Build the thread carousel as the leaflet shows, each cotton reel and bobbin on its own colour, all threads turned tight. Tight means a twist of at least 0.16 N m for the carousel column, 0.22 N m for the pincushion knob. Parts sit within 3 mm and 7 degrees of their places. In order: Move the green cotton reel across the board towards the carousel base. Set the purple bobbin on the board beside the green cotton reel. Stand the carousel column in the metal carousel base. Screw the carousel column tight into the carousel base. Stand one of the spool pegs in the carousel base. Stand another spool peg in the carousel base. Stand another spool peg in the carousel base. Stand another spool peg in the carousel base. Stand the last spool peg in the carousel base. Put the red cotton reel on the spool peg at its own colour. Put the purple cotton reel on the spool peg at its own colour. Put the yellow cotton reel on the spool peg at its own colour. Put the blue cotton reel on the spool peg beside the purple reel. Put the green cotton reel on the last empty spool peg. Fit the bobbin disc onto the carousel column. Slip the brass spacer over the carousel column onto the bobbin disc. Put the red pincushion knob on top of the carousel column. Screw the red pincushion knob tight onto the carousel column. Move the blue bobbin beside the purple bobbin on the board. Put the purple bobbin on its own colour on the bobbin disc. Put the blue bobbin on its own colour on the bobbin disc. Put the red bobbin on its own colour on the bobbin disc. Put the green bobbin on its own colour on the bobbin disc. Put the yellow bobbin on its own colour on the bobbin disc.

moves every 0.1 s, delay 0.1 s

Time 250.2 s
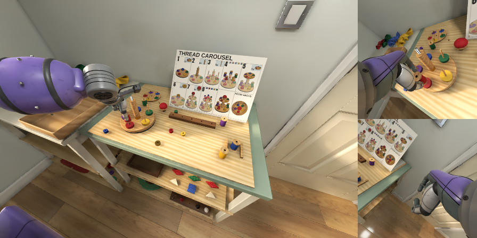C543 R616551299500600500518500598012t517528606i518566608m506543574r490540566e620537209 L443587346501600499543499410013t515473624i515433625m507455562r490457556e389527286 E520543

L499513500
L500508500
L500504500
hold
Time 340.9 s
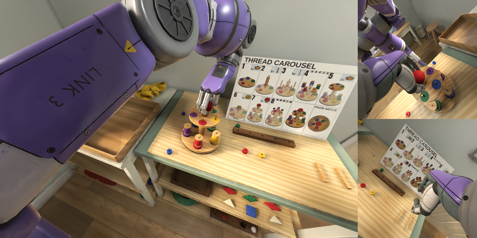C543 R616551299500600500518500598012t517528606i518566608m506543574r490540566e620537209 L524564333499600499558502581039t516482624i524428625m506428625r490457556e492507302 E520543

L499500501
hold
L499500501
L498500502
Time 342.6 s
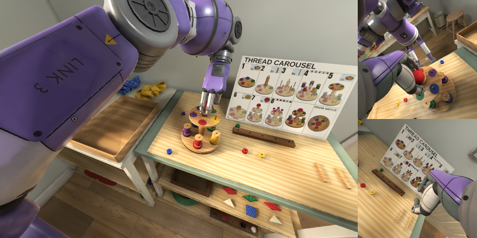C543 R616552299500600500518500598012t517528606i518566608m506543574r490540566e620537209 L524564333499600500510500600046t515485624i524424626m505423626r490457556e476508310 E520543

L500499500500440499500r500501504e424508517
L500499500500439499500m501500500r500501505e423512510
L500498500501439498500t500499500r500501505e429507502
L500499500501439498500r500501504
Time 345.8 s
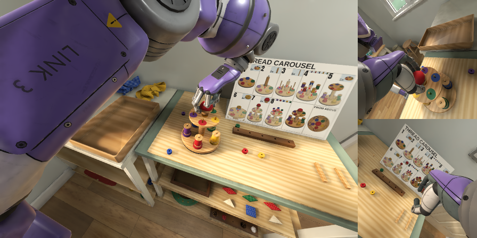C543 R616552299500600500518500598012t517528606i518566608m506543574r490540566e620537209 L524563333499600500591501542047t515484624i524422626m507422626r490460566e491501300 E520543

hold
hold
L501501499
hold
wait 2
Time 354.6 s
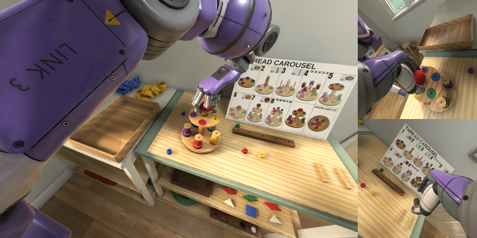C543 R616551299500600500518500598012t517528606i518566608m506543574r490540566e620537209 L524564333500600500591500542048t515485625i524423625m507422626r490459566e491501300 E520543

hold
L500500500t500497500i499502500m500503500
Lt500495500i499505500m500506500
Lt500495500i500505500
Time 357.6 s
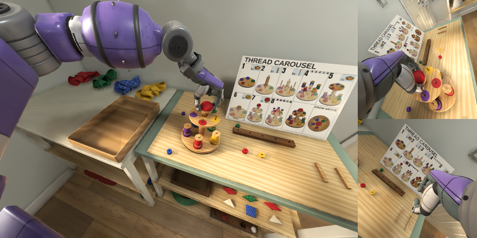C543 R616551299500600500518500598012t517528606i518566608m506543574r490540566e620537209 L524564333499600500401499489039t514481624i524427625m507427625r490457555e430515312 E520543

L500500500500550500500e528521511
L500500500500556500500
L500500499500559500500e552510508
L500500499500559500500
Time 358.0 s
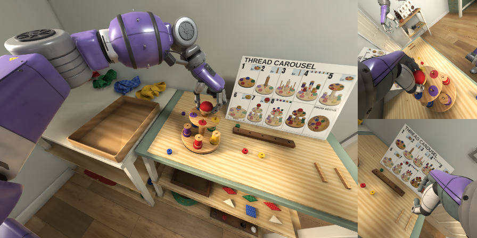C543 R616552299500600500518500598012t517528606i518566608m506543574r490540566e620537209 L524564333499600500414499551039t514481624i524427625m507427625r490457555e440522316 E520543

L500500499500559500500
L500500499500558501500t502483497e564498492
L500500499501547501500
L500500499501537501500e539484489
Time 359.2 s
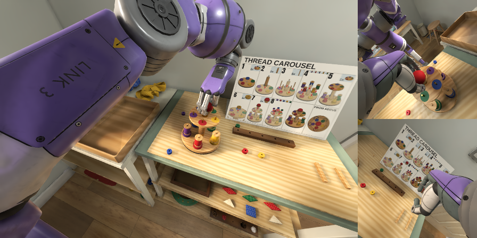C543 R616552299500600500518500598012t517528606i518566608m506543574r490540566e620536209 L524564333500600499556501583039t516482625i524428625m507428625r490457555e488508304 E520543

hold
hold
hold
L499500501
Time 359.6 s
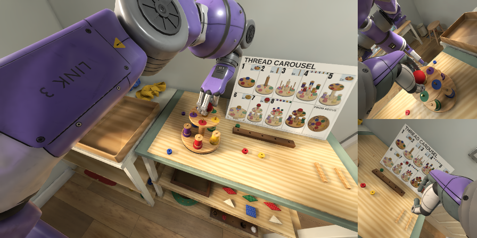C543 R616552299500600500518500598012t517528606i518566608m506543574r490540566e620536209 L524564333500600500556500583039t515482625i524428625m507428625r490457555e488508304 E520543

hold
hold
Lt500487498i500505499m500505499
L499500501500499500500t500496500i500502500m500502500
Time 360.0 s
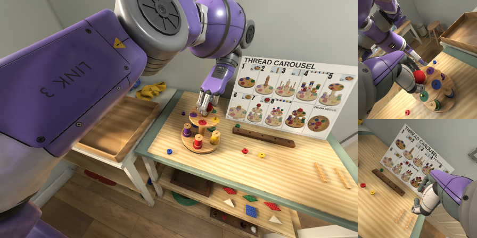C543 R616552299500600500518500598012t517528606i518566608m506543574r490540566e620536209 L524564333500600500556500583039t514482625i524427625m507427625r490457555e488509305 E520543

L499500501500497500500t500501500i500499500m500499500
L499500500500493500500t501501500i500499500
L500500500500483500500t501502500i500498500m500499500e487506508
L500500500500471500500t501502500i500498500m500498500
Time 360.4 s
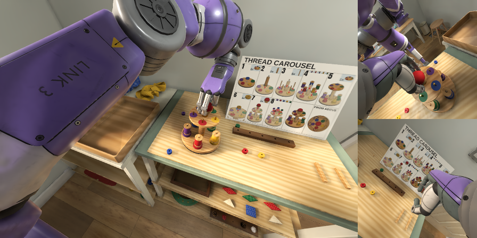C543 R616552299500600500518500598012t517528606i518566608m506543574r490540566e620536209 L524564333500600500545500589043t514484625i524425625m507426625r490457555e486509306 E520543

L499501501500457500500t501502500i500498500m500498500e461509519
L500500500500447500500e444511522
L499500500500442499500t500500499i500499500m500498500r500502504e432513521
L500499500500440499500t500499500r500502505e428509513
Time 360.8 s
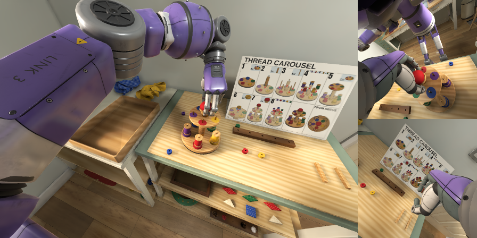C543 R616552299500600500518500598012t517528606i518566608m506543574r490540566e620536209 L524564333499600500486500599047t515486625i524424625m507424625r490457555e472512312 E520543

L500498500500440499500i500499500r500502506
L500499500500441499500r500501505
L500500500500441499500r500501504e446480489
L500500500501442498500r500500503
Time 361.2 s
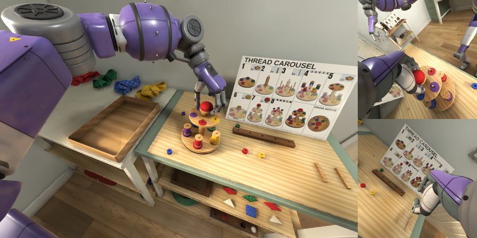C543 R616552299500600500518500598012t517528606i518566608m506543574r490540566e620536209 L524564333498600500415498553047t515485625i524423625m507422625r490459563e445513315 E520543

L500499499501447498500r500500502
L501499499500452499500e491454478
L501500499500457499500
L500500500501465499500
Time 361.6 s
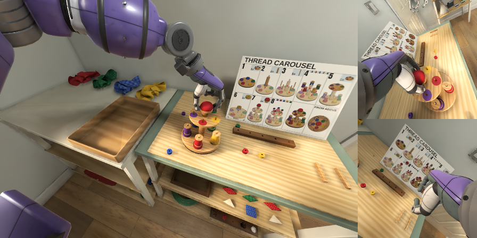C543 R616552299500600500518500598012t517528606i518566608m506543574r490540566e620536209 L524564333499600500403499474047t515485625i524423625m507422625r490460565e435492305 E520543

L499500500500470500500e518465480
L499500500500472501500r500500501e511483490
L499501500500471500500e508494497
L500500500500466500500e509499501
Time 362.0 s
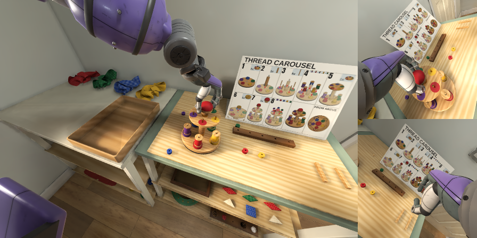C543 R616551299500600500518500598012t517528606i518566608m506543574r490540566e620536209 L524564333499600500419499441047t515485625i524423625m507422625r490460566e440483300 E520543

L501500500500461500500e512507507
L501500501501455500500e517516514
L500500501501448500500e525525520
L500500501501442500500e534535524
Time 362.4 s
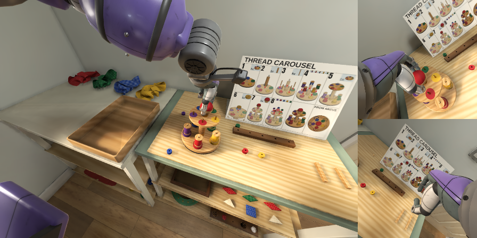C543 R616551299500600500518500598012t517528606i518566608m506543574r490540566e620536209 L524564333500600500467500406047t515485625i524423625m507422625r490460566e444485302 E520543

L500500500500441500500e541532518
L500501499499440500500
L500501499500441501500
L500501499500440502500t500499500e550507493
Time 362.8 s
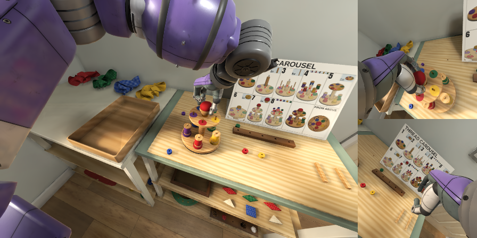C543 R616552299500600500518500598012t517528606i518566608m506543574r490540566e620536209 L524564334501600500558500418048t515485625i524423625m507422625r490460566e465498309 E520543

L500501498499440501500
L500501498499440500500t500498499e539511492
L499501499499441500500t500499500e535511492
L500500500500445501500
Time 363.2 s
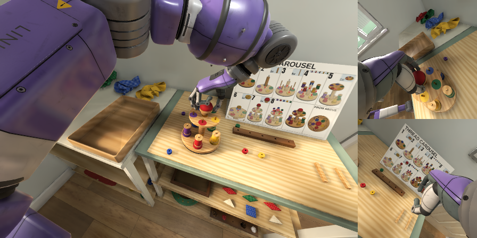C543 R616552299500600500518500598012t517528606i518566608m506543574r490540566e620536209 L524564333500600500600500491047t515485624i524423625m507422625r490460566e481502305 E520543

L500500499500456501500e524504490
L500501500500468500500e524490482
L500498501501481500500e518488483
hold
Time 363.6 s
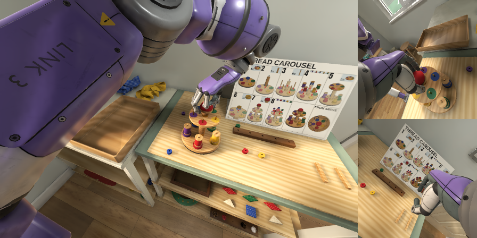C543 R616551299500600500518500598012t517528606i518566608m506543574r490540566e620536209 L524564333499600500591501541047t515485625i524423625m507422625r490460566e491501300 E520543

L500500500
hold
Lt500497500i500502500m500502500
Lt500494500i500505500m500505500
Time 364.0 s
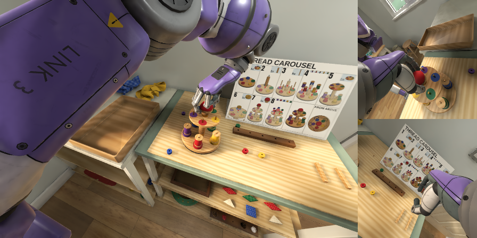C543 R616551299500600500518500598012t517528606i518566608m506543574r490540566e620536209 L524564333499600500591501541046t515484625i524423625m507423625r490460566e491501300 E520543

Lt500499500m500505500
Li500505500m500505500
Lt500496499i500501500m500501500
Lt501488498i499503499m500503499r500500498
Lt501482497i499505499m499506498r500500497
Lt501480496i499507498m499508497r500500497
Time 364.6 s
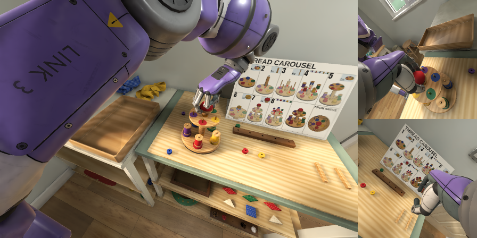C543 R616551299500600500518500598012t517528606i518566608m506543574r490540566e620536209 L524564333499600500591501541040t515482624i524427625m507427625r490459565e491501300 E520543

L499500500500502500500i499508498m500509497r500500497
L499500500500515500500i499508499r500500497e492496503
L499500500500531500500m500508498r500500497e483495508
L499500500500546500500r500500497e473494512
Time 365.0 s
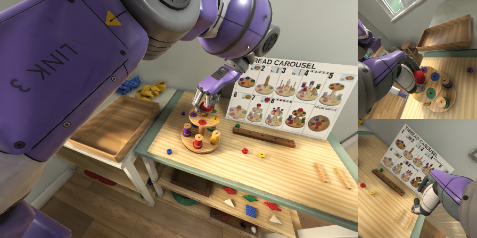C543 R616552299500600500518500598012t517528606i518566608m506543574r490540566e620536209 L524564333499600500596501528039t515481624i524427625m506427625r490459561e488500301 E520543

L500500501500555499500
L500500501500559499500r500499497
L500500500500559500500e462486507
L500500500500560500500e454499514
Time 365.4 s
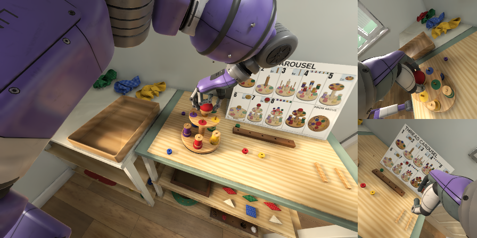C543 R616551299500600500518500598012t517528606i518566608m506543574r490540566e620536209 L524564333500600500588500452039t516481624i523428625m506427625r490459557e475495304 E520543

L500500501500560500500r500499499
L500500500500559499500
L500500500500560499500
L500500500500560499500e442508504
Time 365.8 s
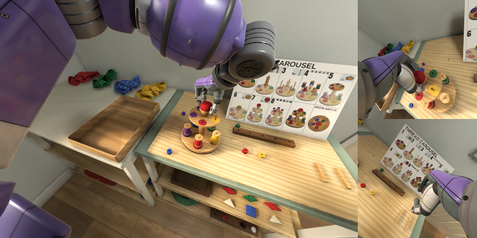C543 R616551299500600500518500598012t517528606i518566608m506543574r490540566e620536209 L524564333500600500531500405039t516481624i524427625m506427625r490458556e459495308 E520543

L500500500500559499500
L500500499500557500500
L500500499500552500500e460517499
L500500500499548499500t499482496r500499499
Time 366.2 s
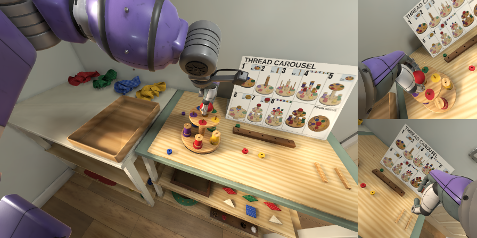C543 R616551299500600500518500598012t517528606i518566608m506543574r490540566e620536209 L524564333500600501441500419039t516481624i524427625m506427625r490458556e434502309 E520543

L500500500499545499500
L500500500499543499500
L500500500500543499500
L500500500500543500500
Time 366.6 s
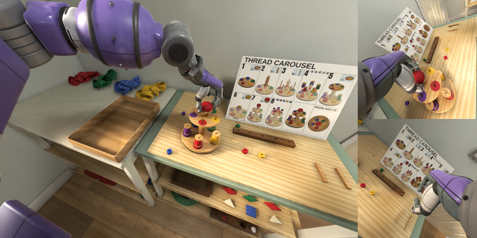C543 R616552299500600500518500598012t517528606i518566608m506543574r490540566e620536209 L524564333501600499404500472039t514481624i524427625m506427625r490457555e428512311 E520543

L500500500500545500500
L500500500500551500500
L500500500500556500500e541519511
L500500500500560500500
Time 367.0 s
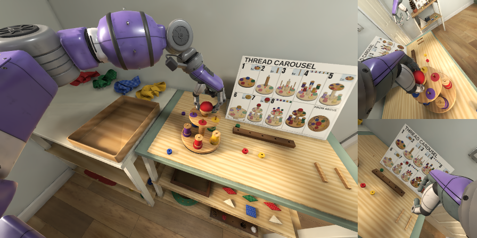C543 R616551299500600500518500598012t517528606i518566608m506543574r490540566e620536209 L524564333501600499408501539039t514481624i524427625m506427625r490457555e439522316 E520543

L500500500501560500500e561505505
L500500500501559501500
L500500499501559501500
L500500499501548501500e554494491
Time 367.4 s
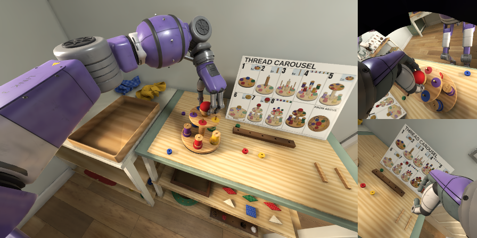C543 R616552299500600500518500598012t517528606i518566608m506543574r490540566e620536209 L524564333501600499470501595039t514481624i524427625m506427625r490457555e465524316 E520543

Re500501500 L500500499501537502500e540482488
Re500502500 L500500499502532502500e536471485
L500500499502531502500e534468482
L500500500501533501500e536469477
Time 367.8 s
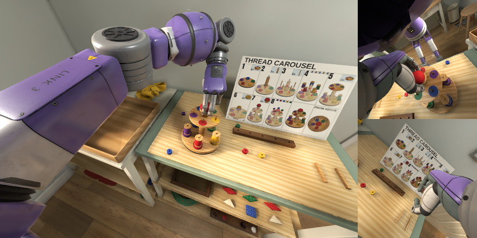C543 R616551299500600500518500598012t517528606i518566608m506543574r490540566e620536209 L524564333501600499524501597039t515482624i524428625m506428625r490457555e480514310 E520543

L500499501501531501500e532477478
L499499501501520501500
hold
hold
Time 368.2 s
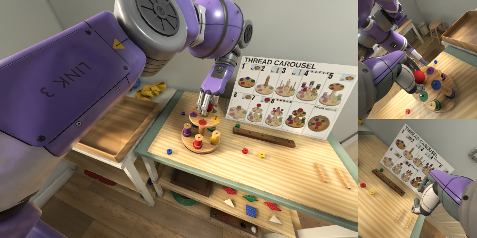C543 R616552299500600500518500598012t517528606i518566608m506543574r490540566e620536209 L524564333501600498556501583039t516482624i524428625m506428625r490457555e488509305 E520543

hold
Lt500486498i499506499m500506499
L500500500501499500500t500495500i500502500m500502500
L500500500501497500500t500501500i500499500m500499500
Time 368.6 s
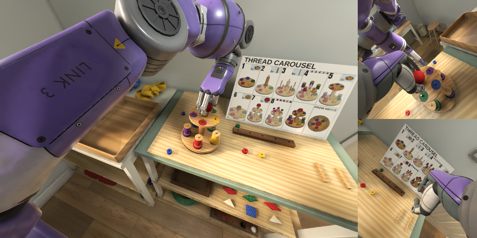C543 R616552299500600500518500598012t517528606i518566608m506543574r490540566e620536209 L524564333500600499556501583040t515482624i524428625m506427625r490457555e488509305 E520543

L500500500501493500500t500501500i500499500
L500501500500483500500t500501500i500498500m500498500e489505508
L500501500500471500500t501502500i500498500m500498500e476509514
L500502501500457500500t501502500i500497500m500498500e460511519
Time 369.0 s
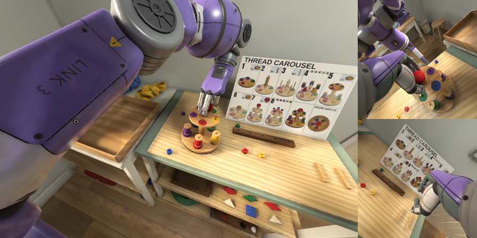C543 R616552299500600500518500598012t517528606i518566608m506543574r490540566e620536209 L524564333500600500545500589043t515484625i524426626m506426626r490457555e486509306 E520543

L500501501500447500500i500498500e444512521
L499500500500441499500t500499500i500498500m500498500r500502504e432513521
L499499500500439499500r500503506e427511514
L500499500500440499500r500502508
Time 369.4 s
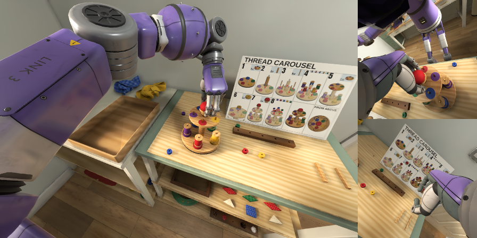C543 R616551299500600500518500598012t517528606i518566608m506543574r490540566e620536209 L524565333499600501466499594047t516485624i524423626m506423626r490458558e457515315 E520543

L501498500500440499500
L500499500500441498500r500500504e445480489
L500500500500441498500
L500500500499446498500e472464482
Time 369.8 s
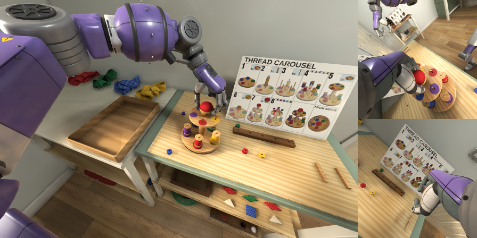C543 R616551299500600500518500598012t517528606i518566608m506543574r490540566e620536209 L524565333499600501406499535047t516484625i524422626m506422626r490460565e435508312 E520543

L500500499500453498500r500500501
L500500499500458499500
L500500499500465500500e520448475
L499500500500470500500e523458477
